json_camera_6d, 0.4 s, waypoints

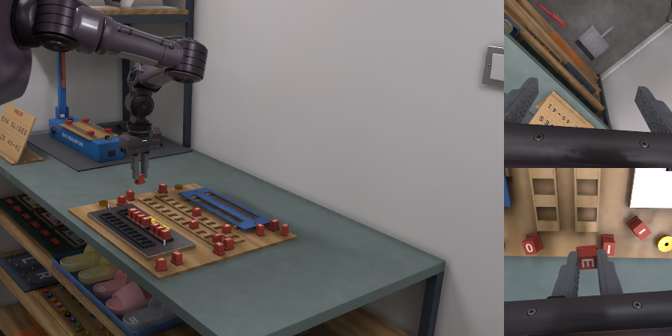R -323 18 1846, -5 95 31, -71 19 -68, 19. L -912 -304 1822, -6 95 31, -99 -9 11, 110. Base. Camera 683, 5 -95 -31
{"right": {"position": [-0.323, 0.018, 1.846], "rotation": [0.706, 0.251, -0.663, -0.707, 0.186, -0.682], "gripper": 0.019}, "left": {"position": [-0.912, -0.304, 1.822], "rotation": [-0.128, 0.296, -0.946, -0.990, -0.091, 0.105], "gripper": 0.110}, "base": [0.000, 0.000, 0.000]}

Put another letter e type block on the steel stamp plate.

{"right": {"position": [-0.325, 0.046, 1.723], "rotation": [0.652, 0.263, -0.711, -0.757, 0.165, -0.633], "gripper": 0.000}, "left": {"position": [-0.911, -0.304, 1.821], "rotation": [-0.128, 0.298, -0.946, -0.990, -0.092, 0.105], "gripper": 0.110}, "base": [0.000, 0.000, 0.000]}
